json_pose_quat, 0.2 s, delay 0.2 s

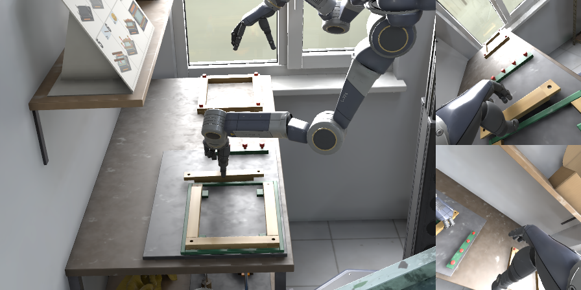R 432 -231 338, 0 0 -100, 100 0 0, 96, tips 15 -12 123, 21 106 124, 4 106 125, -13 107 122, -28 104 102. L 510 35 56, 0 0 -100, -13 99 0, 44, tips 15 -17 125, 23 -76 126, 6 -76 126, -10 -40 65, -21 -39 60. Base. Camera 285 1625 1049, 13 -86 -50, -99 -12 -5
{"right": {"position": [0.432, -0.231, 0.338], "rotation": [0.001, -0.707, -0.707, 0.000], "gripper": 0.096, "thumb": [0.015, -0.012, 0.123], "index": [0.021, 0.106, 0.124], "middle": [0.004, 0.106, 0.125], "ring": [-0.013, 0.107, 0.122], "little": [-0.028, 0.104, 0.102]}, "left": {"position": [0.510, 0.035, 0.056], "rotation": [0.001, 0.065, -0.998, 0.001], "gripper": 0.044, "thumb": [0.015, -0.017, 0.125], "index": [0.023, -0.076, 0.126], "middle": [0.006, -0.076, 0.126], "ring": [-0.010, -0.040, 0.065], "little": [-0.021, -0.039, 0.060]}, "base": [0.000, 0.000, 0.000]}

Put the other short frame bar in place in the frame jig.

{"left": {"position": [0.510, 0.036, 0.044], "rotation": [0.001, 0.064, -0.998, 0.002], "gripper": 0.032, "thumb": [0.015, -0.023, 0.125], "index": [0.024, -0.070, 0.126], "middle": [0.006, -0.070, 0.126], "ring": [-0.010, -0.040, 0.066]}}
